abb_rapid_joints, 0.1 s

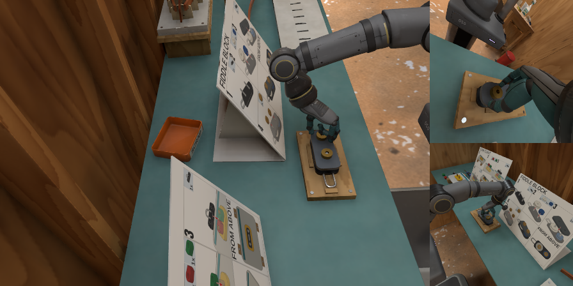R joints 3 50 5 57 17 103 -144, 495 47 62, 0 0 -100, -82 58 0, 24, tips 13 14 104, 13 65 106, 5 36 61. Torso joints 463. Base. Camera 675 615 724, 10 -65 -76, -99 -2 -12
MoveAbsJ [3.3,49.6,5.2,57.4,17.4,103.1,-144.1], vmax, fine, tool0;
g_MoveTo 24.0;
Set_thumb [13.1,14.1,104.3];
Set_index [12.8,65.0,105.6];
Set_middle [5.5,36.4,61.5];
Set_torso [463.4];
Set_base [0.0,0.0,0.0];

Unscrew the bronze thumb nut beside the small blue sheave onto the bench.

MoveAbsJ [7.1,36.8,1.2,78.7,33.7,81.5,-122.1], vmax, fine, tool0;
g_MoveTo 24.7;
Set_thumb [13.4,14.3,104.3];
Set_index [12.8,64.9,105.6];
Set_middle [5.5,36.9,62.4];
